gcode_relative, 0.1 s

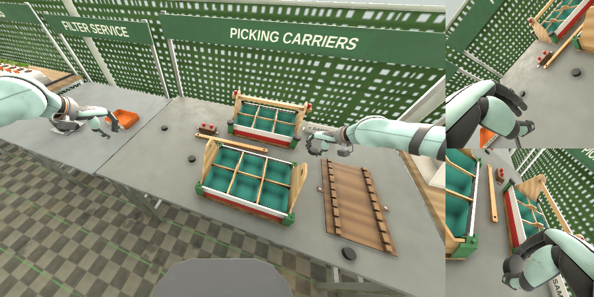R 530 -357 120, 1 -1 -100, 89 46 1, 28, tips 13 17 105, 17 58 105, 4 58 105. L 503 361 240, 0 0 -100, -94 34 0, 18, tips 13 -24 105, 18 -55 105, 3 -54 105. Base. Head 0 42. Camera 135 0 578, 66 0 -75, 0 -100 0

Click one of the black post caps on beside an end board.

T1 G91 G1 X-7.9 Y17.8 Z0.2 A0.1 B0.1 C3.1 S13.2
T2 G91 G1 X0.0 Y0.0 Z0.0 A0.0 B0.0 C0.0 S18.1
